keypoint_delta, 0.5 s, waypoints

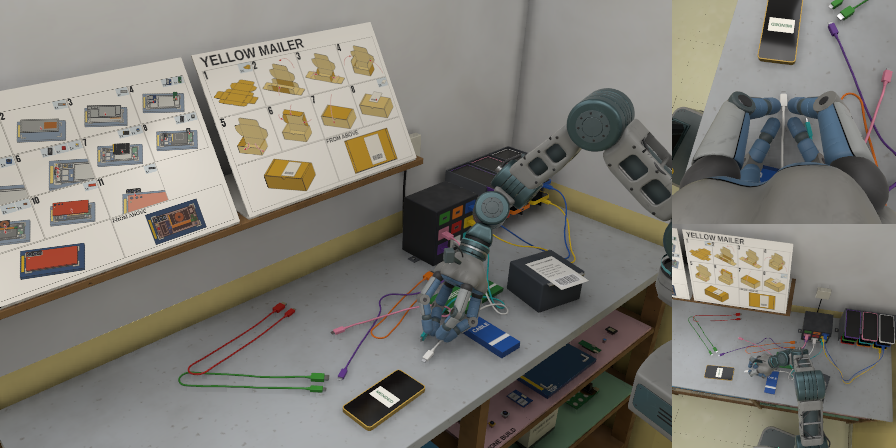R 193 805 1059, -43 75 -50, -20 46 86, 20, tips 0 -19 158, 20 0 158, 0 20 158, -21 0 158. Base. Camera 854, -1 47 88, 100 1 0

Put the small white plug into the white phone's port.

R488514484503510512506503504t500502500i497500500m500497500r504500500 B500500500
